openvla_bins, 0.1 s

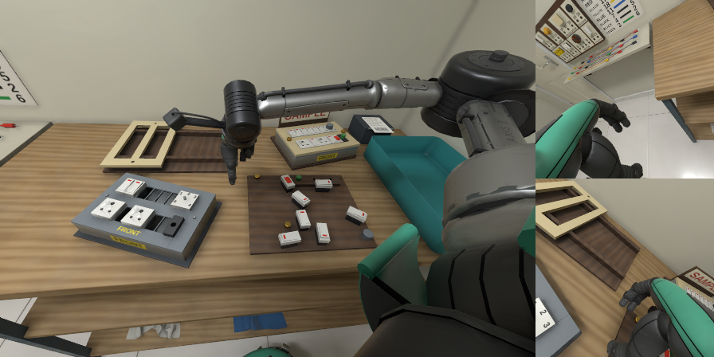R -87 -20 508, -9 76 64, -15 -65 75, 52, tips 15 13 124, 23 80 125, 6 81 126, -10 40 66, -22 39 60. L -651 200 65, -8 72 69, 57 59 -56, 55, tips 15 -12 124, 24 -81 126, 6 -82 125, -10 -40 66, -21 -39 60. Base. Head -35 37. Camera 437, 8 -73 -68

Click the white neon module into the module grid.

146 126 133 130 123 123 137 128 128 128 128 128 128 128 128 128 128 128 128 128 128 128 128 128 128 128 128 128 146 128 128 128 128 128 128 128 128 128 128 128 128 128 128 128 128 128 128 128 128
